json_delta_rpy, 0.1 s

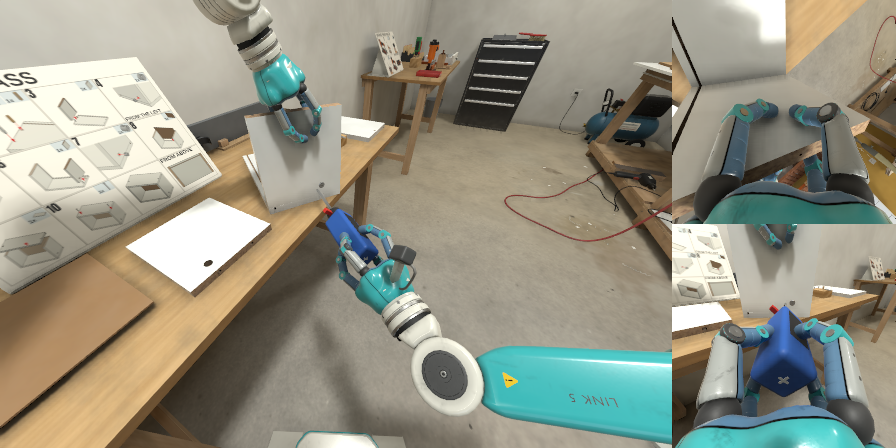R 426 -19 42, 89 46 3, 35 -62 -70, 34, tips 0 -23 122, 24 0 122, 0 25 122, -24 0 122. L 603 77 165, 21 -37 -91, 93 -22 30, 19, tips 0 17 122, 18 0 122, 0 -16 122, -15 0 122. Base. Head 2 42. Camera 159 3 324, 74 3 -67, 3 -100 0

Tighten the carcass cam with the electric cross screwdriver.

{"right": {"grip": 0.16, "ring": {"ring_x": 0.0, "ring_y": 0.0, "ring_z": -1.0}}, "left": {"grip": 0.03}}
